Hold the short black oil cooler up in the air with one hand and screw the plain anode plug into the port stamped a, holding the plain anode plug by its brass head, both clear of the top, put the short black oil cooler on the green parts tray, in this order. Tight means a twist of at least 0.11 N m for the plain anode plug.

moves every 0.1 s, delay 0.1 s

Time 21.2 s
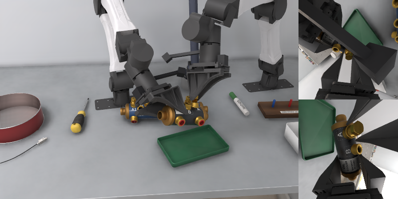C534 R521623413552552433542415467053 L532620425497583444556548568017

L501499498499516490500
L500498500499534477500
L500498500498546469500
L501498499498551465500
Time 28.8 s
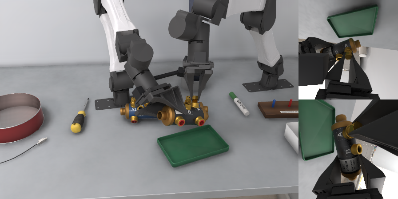C534 R521623413552552433541415466053 L533619425496583444599496488017

hold
hold
L500501499500490506517
L500501499501477515500
L499501501501463525500
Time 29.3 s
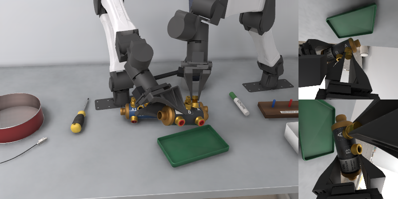C534 R522623413552552433541415467053 L533619424497583444599496489026

L500499500501454531500
L501496499501448535500
L501495499501449535492
L502496500501459529500
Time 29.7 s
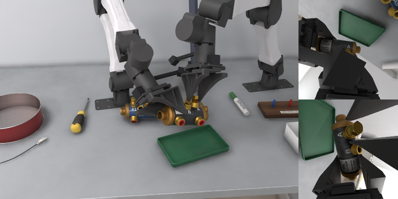C534 R521623413552552433541415467053 L533620425497583444586531542034

L501498500500474518474
L501499500500496503500
L502500499499516489500
L500499500499534477500
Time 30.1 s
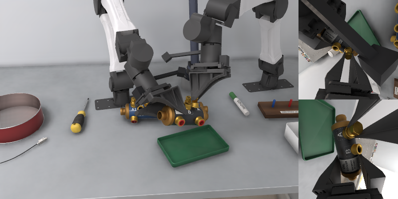C534 R522623413552552433541415467053 L533620425497583444555548568017

L500498499499546469500
L501498498498551465500
L501499498498550466500
L501500498498540473500
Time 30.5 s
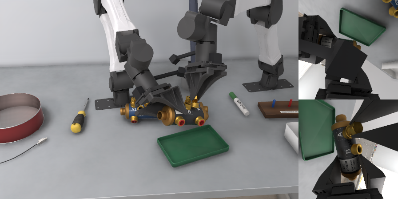C534 R522623413552552433541415466053 L533620425497583444594521527017

L500500498499526482517
L500500498500504497500
L499500499500484511500
L498501501501466523500
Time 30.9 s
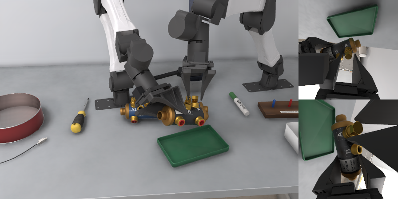C534 R521623413552552433541415466053 L533619424497583444600498492034

L500500501501455531500
L502497499501448535500
L502496499501449535492
L501496499501459529500
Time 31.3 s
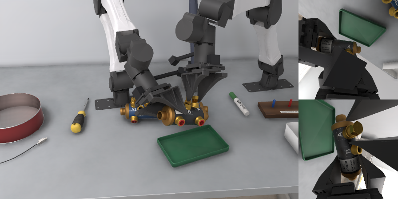C534 R522623413552552433541415466053 L533620425497583444586531541034

L501498500501474519466
L501499500500496503500
L501500500499516489500
L501499499499534477500
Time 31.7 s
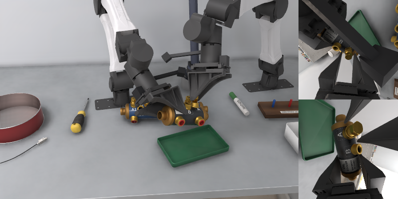C534 R522623413552552433541415466053 L533620425497583444555548568032

L500498499499545469500
L499499499498551465500
L500499498498551466500
L500499498498541473500
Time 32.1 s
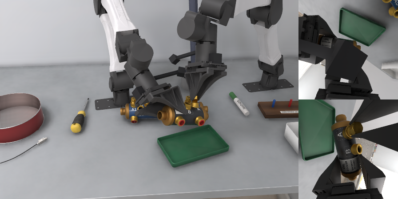C534 R522623413552552433541415466053 L533620425497583444597516519017

L499499498499526483517
L499500498499503498500
L499500499500483511500
L498500501501466523500
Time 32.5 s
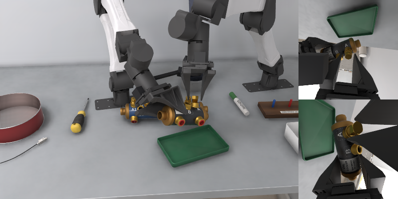C534 R522623413552552433541415466053 L533619424497583444600498492034

L500499500501455531500
L502497499501448535500
L502496499501448535492
L501496499501459528500
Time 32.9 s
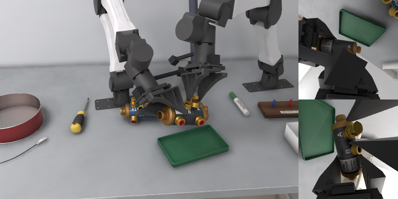C534 R522623413552552433541415466053 L533620425498583444580535549034

L500498500500474519474
L500499500500496503500
L501499498499516490500
L500498500499534478500
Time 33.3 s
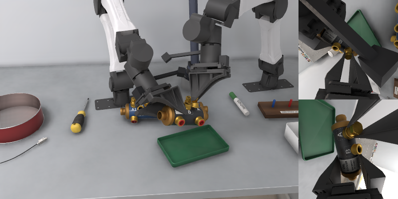C534 R521623413552552433541415467053 L533620425497583444555548568017

L499498500498546470500
L500498499498552466500
L501497498498551466500
L501498499499541472500
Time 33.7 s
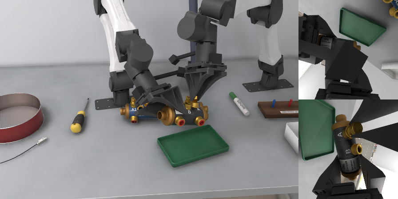C534 R521623413552552433541415467053 L533620425497583444594522527017

L500498499499528481500
L500498499499515490500
hold
hold
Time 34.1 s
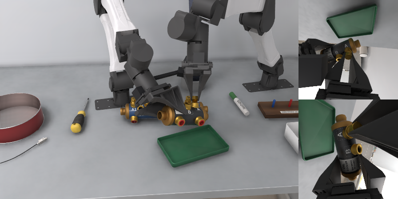C534 R521623413552552433541415467053 L533620425497583444599494486017

L500499499500490507517
L499499500500477515500
L498499501501463525500
L500498500501454532500
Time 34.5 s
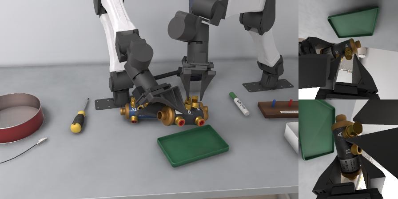C534 R521623413552552433541415467053 L532620425497583444600506503034

L502497499501448536500
L502497500501449535492
L501497500501459528500
L501498500501474518474
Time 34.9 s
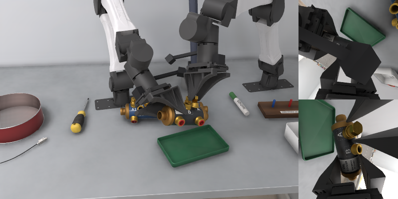C534 R521623413552552433541415467053 L533620425497583444573540555026

L501499499500496503500
L501499499499516489500
L500498500498534477500
L500498500498546469500
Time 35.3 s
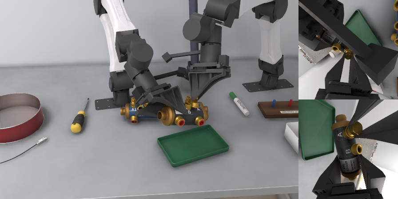C534 R521623413552552433541415467053 L533620425497583444567543560017

L501498498498551465500
L501498498498551465500
L500499498498540473500
L500499498499526482517
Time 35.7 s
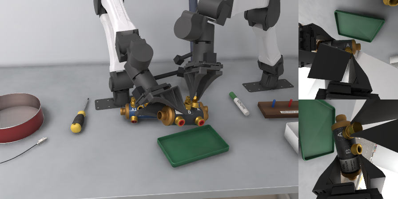C534 R521623413552552433541415467053 L533620425497583444599511511017

L500500498500504498500
L500500499500484511500
L498501501501466523500
L499500501501454531500
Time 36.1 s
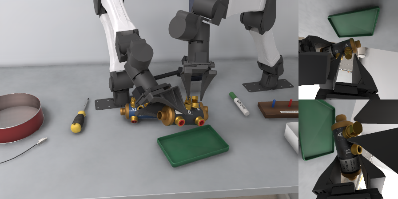C534 R521623413552552433541415467053 L533620424497583444600503498034

L501498499501448535500
L501497499501449535492
L501496499501459529500
L501497500500474519474
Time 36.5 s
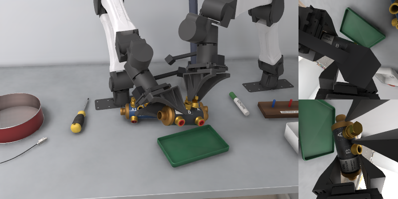C534 R521623413552552433541415467053 L533620425497583444574539555026

L501498500500496503500
L502498499499516489500
L501498500499534477500
L500497500499546469500
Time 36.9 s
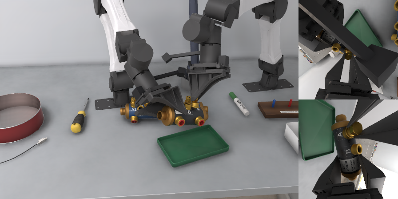C534 R521623413552552433541415467053 L533620425497583444562545564017

L501497499498552465500
L501497498498551466500
L500497498498540473500
L500497498499526483517
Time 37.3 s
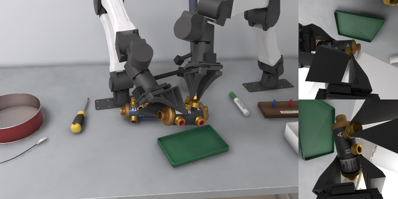C534 R522623413552552433541415466053 L533620425497583444599510510017

L500498498499503498500
L499498499500483512500
L498499501500466524500
L500499500501455531500
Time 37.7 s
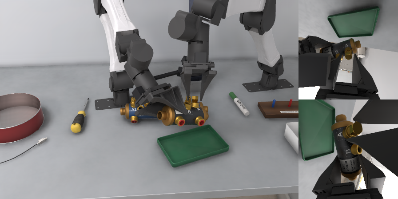C534 R522623413552552433541415466053 L533620425497583444600503499034

L502498499501449535500
L502497499501448535492
L502498500501459528500
L501498500501474518474
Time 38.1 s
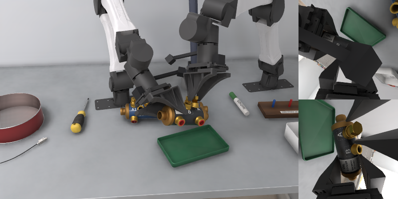C534 R522623413552552433541415466053 L533620425497583444573540555026

L501499500500496503500
L501499499499516489500
L500498500499534477500
L500498500499546469500
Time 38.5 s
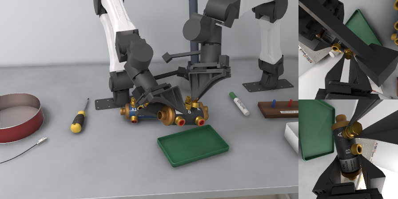C534 R522623413552552433541415467053 L533620425497583444562545564017

L501498498498551466500
L501498498498551466500
L501499498498541473500
L501499498499528481500
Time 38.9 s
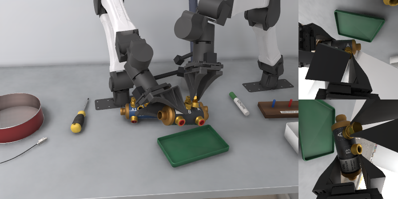C534 R522623413553552433541415466053 L533620425497583444600506503017

L500499499499514490500
L500499499500506496500
hold
hold
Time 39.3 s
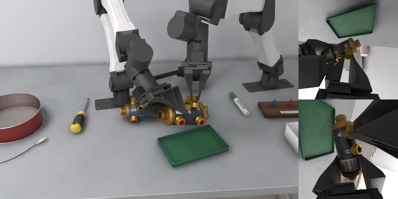C534 R522623413553552433541415467053 L533620424497583444599494486017

L499500500500490507517
L499500499500477515500
L498500501501463525500
L499499500501454532500
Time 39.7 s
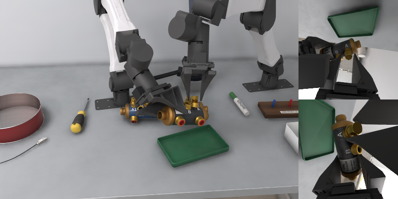C534 R522623413553552433541415466053 L533620424497583444600502498034

L501497500501449535500
L502496499501449535492
L501497500501459528500
L501498500501474518474
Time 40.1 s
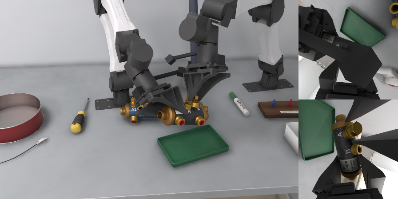C534 R522623413553552433541415467053 L533620425497583444567543560026

L501499499500496503500
L500498499499516490500
L501498499499534478500
L500497500498546469500
